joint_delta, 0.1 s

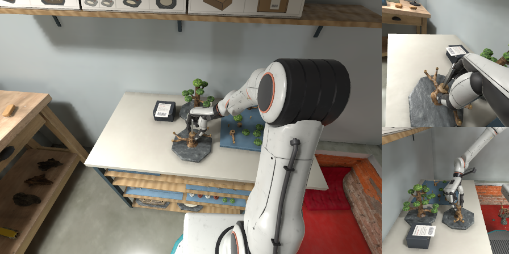R joints 0 23 115 50 50 -98, 563 166 101, -23 25 -94, 74 67 -1, 16, tips 22 40 176, 22 91 178, 9 64 89, -15 61 79, -31 59 72. Torso joints 573. Base. Camera 19 159 786, 65 2 -76, 3 -100 0

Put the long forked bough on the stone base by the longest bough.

R499503502509494492485t500512497i502488497m500499500r500500500l501499501 B500500500
